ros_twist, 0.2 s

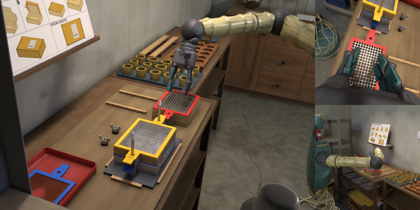R 676 -160 127, 0 50 -86, 100 1 1, 50. Base. Camera 357 951 675, 29 -83 -48, -93 -37 6

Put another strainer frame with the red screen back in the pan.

twist: {linear: {x: 0.004, y: -0.275, z: 0.000}, angular: {x: 0.00, y: 0.00, z: 0.00}}
gripper: {position: 0.050}
cmd_vel: {linear: {x: 0.000, y: 0.000}, angular: {z: 0.00}}
